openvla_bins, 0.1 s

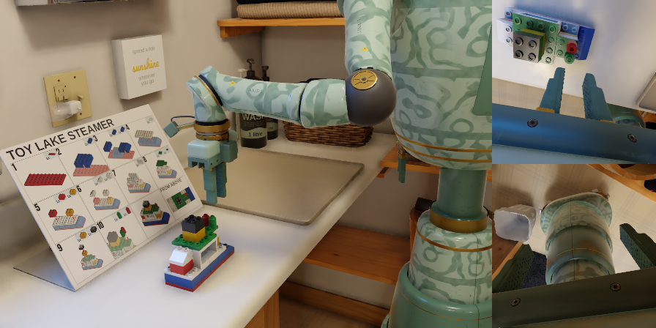R 498 34 1350, 5 94 34, 99 -8 10, 110. L -59 61 960, 4 94 34, 47 -31 82, 24. Base. Camera 522, -5 -94 -34

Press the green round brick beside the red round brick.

128 128 128 128 128 128 255 137 120 129 128 128 128 56 128 128 128
